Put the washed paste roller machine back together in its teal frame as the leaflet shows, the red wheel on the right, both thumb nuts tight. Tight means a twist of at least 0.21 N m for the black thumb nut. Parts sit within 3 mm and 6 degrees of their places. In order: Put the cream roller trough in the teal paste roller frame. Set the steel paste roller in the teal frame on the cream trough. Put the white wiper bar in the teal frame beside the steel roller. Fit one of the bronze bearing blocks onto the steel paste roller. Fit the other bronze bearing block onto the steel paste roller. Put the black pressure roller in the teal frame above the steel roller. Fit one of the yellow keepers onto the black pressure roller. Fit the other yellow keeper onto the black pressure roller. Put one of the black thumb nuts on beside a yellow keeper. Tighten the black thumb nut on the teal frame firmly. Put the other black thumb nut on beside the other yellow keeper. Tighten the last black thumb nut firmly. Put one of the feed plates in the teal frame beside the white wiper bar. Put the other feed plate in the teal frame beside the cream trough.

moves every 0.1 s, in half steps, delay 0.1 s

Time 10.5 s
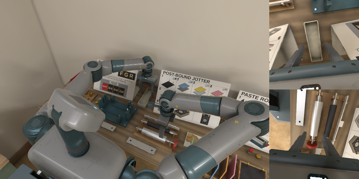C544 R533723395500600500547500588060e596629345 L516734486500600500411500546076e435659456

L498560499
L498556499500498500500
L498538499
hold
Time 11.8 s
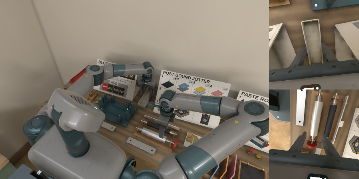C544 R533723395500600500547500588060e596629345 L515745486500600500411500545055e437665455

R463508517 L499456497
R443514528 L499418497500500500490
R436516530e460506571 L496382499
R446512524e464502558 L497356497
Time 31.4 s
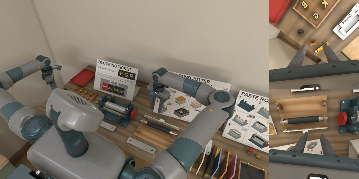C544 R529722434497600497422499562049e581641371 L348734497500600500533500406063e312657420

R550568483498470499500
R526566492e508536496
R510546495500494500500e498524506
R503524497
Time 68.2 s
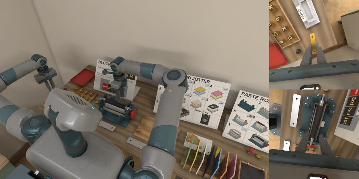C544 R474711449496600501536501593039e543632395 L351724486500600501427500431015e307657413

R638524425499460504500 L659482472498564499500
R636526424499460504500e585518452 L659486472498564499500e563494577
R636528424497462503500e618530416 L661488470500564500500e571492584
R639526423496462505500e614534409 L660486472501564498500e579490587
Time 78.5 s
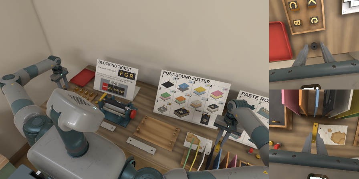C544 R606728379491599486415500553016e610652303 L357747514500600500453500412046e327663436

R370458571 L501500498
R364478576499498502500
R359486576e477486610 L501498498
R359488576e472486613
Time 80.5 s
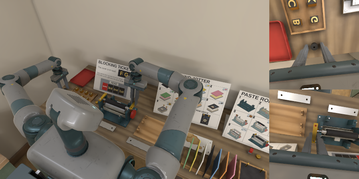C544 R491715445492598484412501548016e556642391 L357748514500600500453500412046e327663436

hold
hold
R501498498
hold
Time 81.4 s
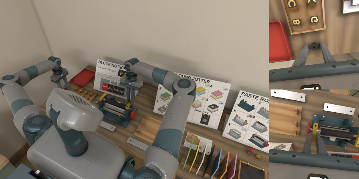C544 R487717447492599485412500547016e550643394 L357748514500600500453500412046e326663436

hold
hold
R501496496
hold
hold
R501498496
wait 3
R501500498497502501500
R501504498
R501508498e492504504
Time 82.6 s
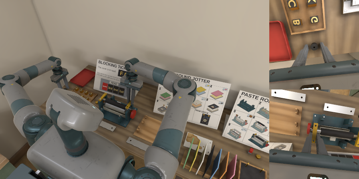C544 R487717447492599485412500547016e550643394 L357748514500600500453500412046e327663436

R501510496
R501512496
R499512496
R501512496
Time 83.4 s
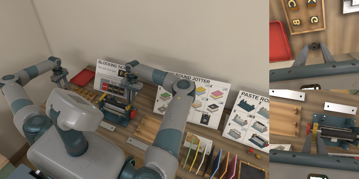C544 R487721447492598484412500548016e550645395 L357748514500600500453500412046e326663436

R501512496
R501512498
R501510498
hold
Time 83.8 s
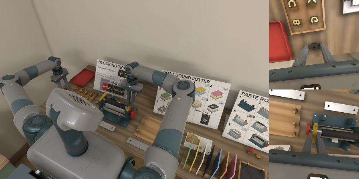C544 R487724447491598484412500548016e550647395 L357748514500600500453500412046e326663436

R501506498
hold
hold
hold
R501498498500500500500
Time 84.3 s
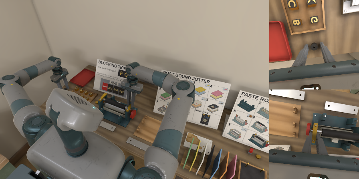C544 R487724447491598484412500547016e550647395 L357747514500600500453500412046e327663436

hold
hold
hold
R501498496
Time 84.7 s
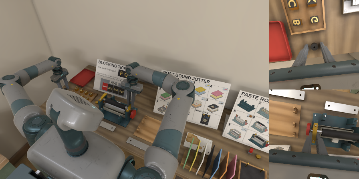C544 R487724447491598483412500547016e550647395 L357748514500600500453500412046e327663436

hold
hold
hold
R501498496500500500519 L501498498500500500473
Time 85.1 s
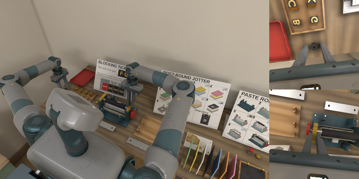C544 R487724447491598484412500547016e550647395 L357748514500600500453500412046e326663436

hold
hold
L501496496
R501492498 L501490496
R501470496501502498500 L501468496
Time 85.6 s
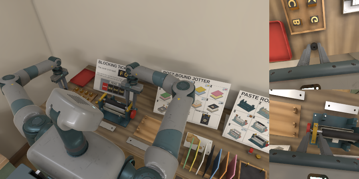C544 R487724447491598484412500547035e550647395 L357748514500600500453500412027e327663436

R507446485503506499500 L503436497500498500490
R525432456503516497500 L509400492500494500500
R548438423506528496500 L522376484500488500500
R570472395506540494500 L552376464499472502500
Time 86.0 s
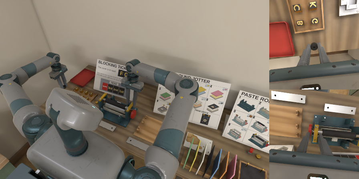C544 R489716444492599485415501552035e552643393 L357737514500600500455500411026e326661435

R581510379507548492500e613474417 L581396446499456502500
R586538372507550492500e611488412 L606430432499442502500
R586548372507550492500e601494411 L622460424498432499500
R584548370505550491500 L628478418499428497500
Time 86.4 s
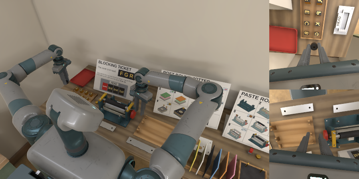C544 R502718424494600493432501573035e571637380 L371720505499600501479501402026e324657434

R584548370505550491500 L631486414499426497500e526496523
R584548372505550491500 L632488412498426499500e531490527
R579544381507548492500 L634490411498424499500
R564536401504538493500 L636490412498424499500
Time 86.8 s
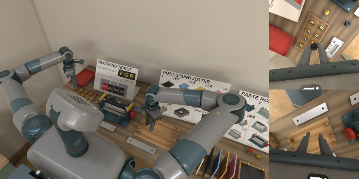C544 R516726403498600498456501590035e587637363 L393718492499600501522501402026e327656436

R546526429504528495500 L633490413498424499500
R526514458 L633490415499426497500
R511506480 L630490416501426498500
R502500492498502499500 L628490418501428498500e584492553
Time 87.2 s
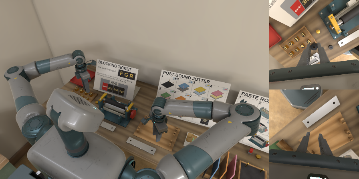C544 R524730391500600501471499596035e595640352 L415716477499600500562501421026e336655443

L618492421500432500500e587490549
Re499500502 L591502439498448499500
L560512458498466499500
L530510478498482499500
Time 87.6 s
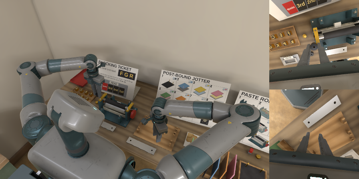C544 R524731391500600500471500596035e595640351 L434716465499600500586501449026e349654451

hold
hold
hold
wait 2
L499498496503500499500
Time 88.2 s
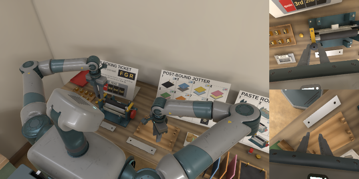C544 R524730391500600500471500596035e595639352 L436718464499600499588500453026e352653453

L499500496
L499504496
L501508498
L501510498
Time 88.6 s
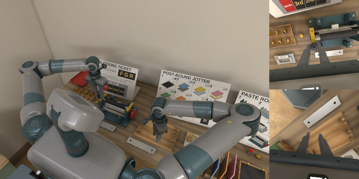C544 R524730391500600500471500596035e595639352 L436718463500600500588500453026e352654453

L501512498
L499512497
L501498498
hold
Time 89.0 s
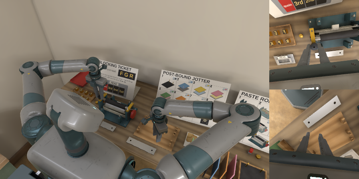C544 R524730391500600500471500596035e595639352 L436719463500600501588500453026e352654453

hold
L499498497
hold
hold
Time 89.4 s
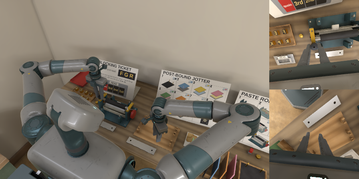C544 R524730391500600500471500596035e595639352 L436719464500600500588500453026e352654453

hold
L501496498
L501494498
hold
L499496496
L499502496
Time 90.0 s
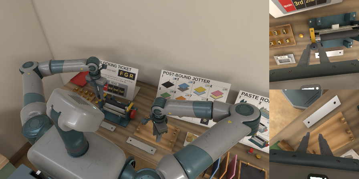C544 R524730391500600500471500596035e595639352 L436719464500600500588500453026e352654453

L499508497
L501512498
L501514498
L501510498
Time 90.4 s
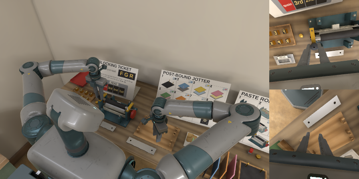C544 R524730391500600500471500596035e595639352 L436720463500600500588500453026e352655453

L501506498
L501498498
hold
hold
hold
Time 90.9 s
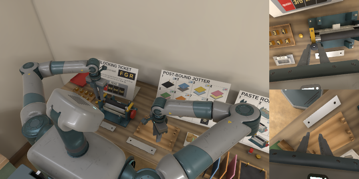C544 R524730391500600500471500596035e595639352 L436721463500600500588500453026e352655453

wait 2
L503498499501544498500
L503498499501588498500
L503498499501620498500
L503498499500630500500e504498501
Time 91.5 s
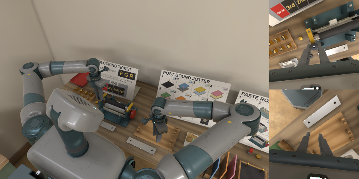C544 R524730391500600500471500596035e595639352 L436721463500600500571500430026e352656453

L503498499500634500500
L503498499500634500500
L503498497500634500500
L503498497500634500500
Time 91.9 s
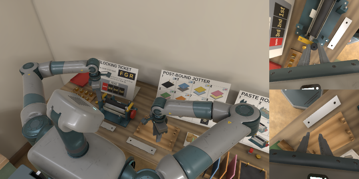C544 R524730391500600500471500596035e595640351 L436721464500600500501500400026e352656453

L503498497500634500500e501502503
L501498496500634500500
L501498496500634500500
L501498496500636500500
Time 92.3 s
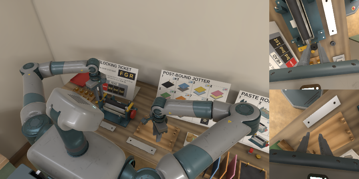C544 R524730391500600500471500596035e595639352 L436721464500600501430500428026e352656453

Re501502498 L501498496500636500500e504500501
L501498496500634500500
L501498496500634500500
L501498496500634500500
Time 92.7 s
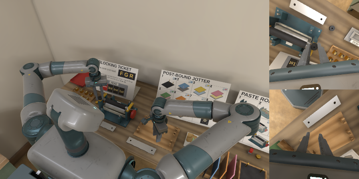C544 R524730391500600500471500596035e595639352 L436721464500600501400500499026e352656453

L501498496500634500500e504500501
L501498496500634500500
L501498496500632500500
L501498496500626500500
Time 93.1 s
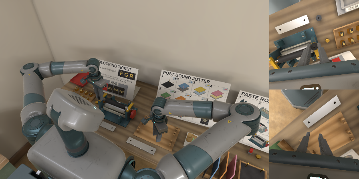C544 R524730391500600500471500596035e595639351 L436721464500600500429500570026e352657453

L499498496500590500500
hold
L499498496500516500500
hold
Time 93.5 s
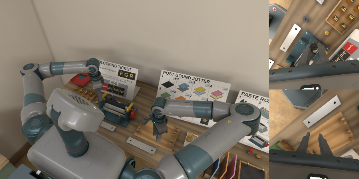C544 R524730391500600500471500596035e595639352 L436721464500600500469500595026e352657452

hold
hold
L499498496500452500510e503496503
L499498496500406500509
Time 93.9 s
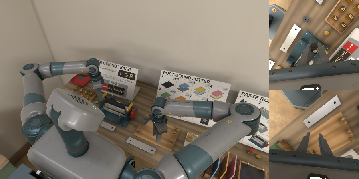C544 R524730391500600500471500596035e595639352 L436721464500600501470500595026e352657452

L501498498500370500500
L501498498500360500500e503498503
L501498498498358499500
L501498498500358500500
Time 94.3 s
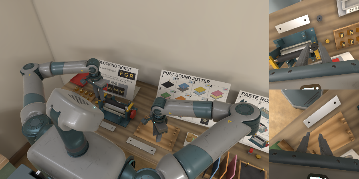C544 R524730391500600500471500596035e595639352 L436721463500600501415500552035e352657453

Re500504500 L501498498500358500500e502498501
L501498498500358500500
L501498498501358498500
L499498497500358500500e502500501
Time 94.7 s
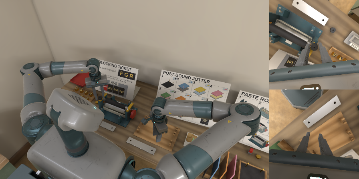C544 R524730391500600500471500596035e595639352 L436721463500600500404500471035e352656453

L499498497500358500500
L501498498500358500500
Re500504500 L501498498500356500500e502498501
L501498498500356500500
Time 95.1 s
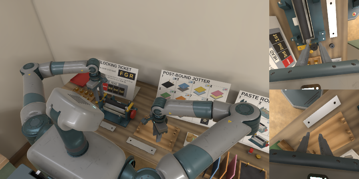C544 R524730391500600500471500596035e595639352 L436721463500600500457500410035e352656453

L501498498500358500500
L499498497500358500500
L499498497500358500500e500498500
L499498497500358500500
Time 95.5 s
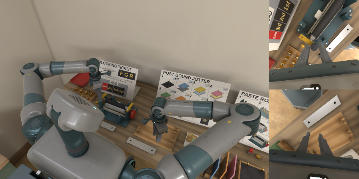C544 R524730391500600500471500596035e595639352 L436721464500600500529500404035e352656453

L501498496500358500500
L501498496500358500500e504498501
L501498498502358501500
L501498498502358501500
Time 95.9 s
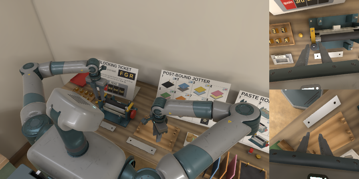C544 R524730391500600500471500596035e595639352 L436721463501600500591499458035e352656452

L501498498500358500500
L501498498500358500500e504498501
L499498497500356500500
L499498497500356500500
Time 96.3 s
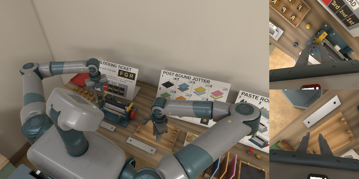C544 R524730391500600500471500596035e595639352 L436721464500600500588499548035e352656452

Re501502498 L501498496500358500500e504498501
L501498496500392500500
L501496498500436500500
L501496498
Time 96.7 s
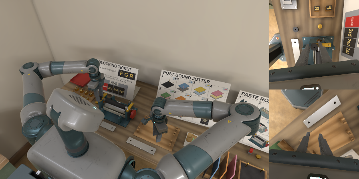C544 R524730391500600500471500596035e595639352 L436722463500600500531499595035e352655452

hold
hold
hold
L501498498500546500484
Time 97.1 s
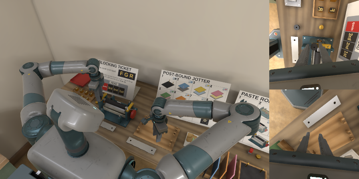C544 R524730391500600500471500596035e595639352 L436721463500600500525499597035e352655452

L501498498500592500500
L501498498500626500500e506498502
L501498498500636500500
L501498498500638500500
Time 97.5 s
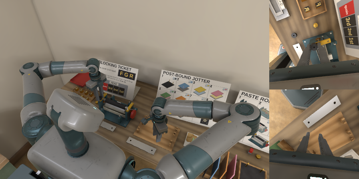C544 R524730391500600500471500596035e595639352 L436721463500600500569500572027e352656452

L501498498500640500500
L501498498500640500490
L501498498500640500500e506498502
L501498498500638500500
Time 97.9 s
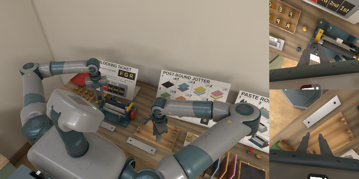C544 R524730391500600500471500596035e595639351 L436721463500600500600500498027e352656453

L501498498502638501500
L501498498500638500500
L501498498500640500500e501502503
L501498498500640500500
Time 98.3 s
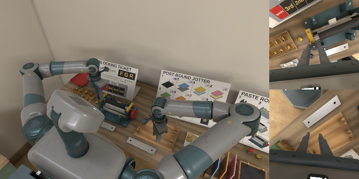C544 R524730391500600500471500596035e595639351 L436721463500600500568500426027e352656453

L501498498501640498500
L501498496501640498500
Re501502498 L501498496500638500500e502500501
L501498496500638500500
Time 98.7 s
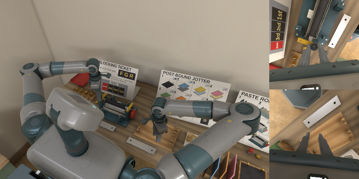C544 R524730391500600500471500596035e595639352 L436721464500600500492500400027e352657452

L501498496500638500500
L501498496500640500500
L501498496500640500500e502498501
Re502510501 L501498496500640500500
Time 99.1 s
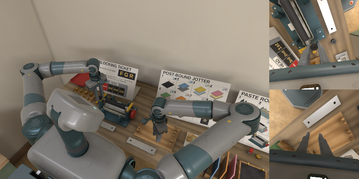C544 R524730391500600500471500596035e595639352 L436722464500600500422500438027e352657453

L501498496500640500500
L501498496500640500500
L501498496500638500500
L501498496500638500500
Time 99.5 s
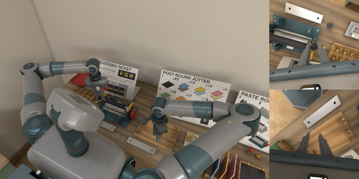C544 R524730391500600500471500596035e595639352 L436722464500600500401500515027e352656453

L501498496500638500500e501502503
L501498496500640500500
L501498496500632500500
L501498496500594500500
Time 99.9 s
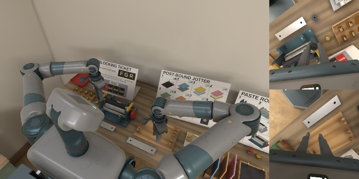C544 R524730391500600500471500596035e595639352 L436722464500600500443500582027e352657453

L501498496500550500500
hold
hold
hold
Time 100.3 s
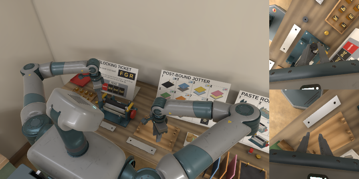C544 R524730391500600500471500596035e595639352 L436722464500600500471500596027e352657453

hold
L501498496500454500510e501494503
L501498496500406500508
L501498498500370500500
L499498497500360500500
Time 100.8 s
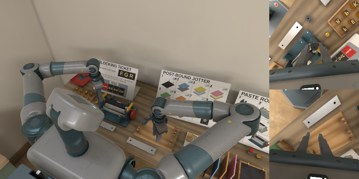C544 R524730391500600500471500596035e595639352 L436722463500600500451500587035e352657453

L498498499501358498500e501498503
L499498497501358498500
L501496498500358500500
L501496498500358500500
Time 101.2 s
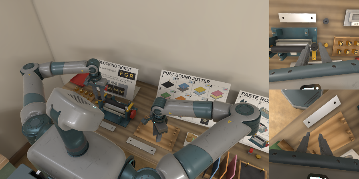C544 R524730391500600500471500596035e595639352 L436722463500600501403500523035e352657452

Re500504500 L501498498500358500500e504498501
L501498498500358500500
L499498497500358500500
L499498497500358500500
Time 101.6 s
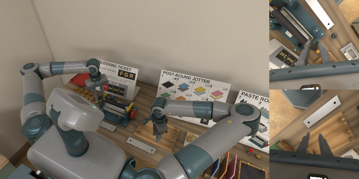C544 R524730391500600500471500596035e595640352 L436722464500600500418500443035e352656453

Re500502500 L499498497501358498500e502498501
L501498498501356498500
L501496498501356498500
L501498496500358500500
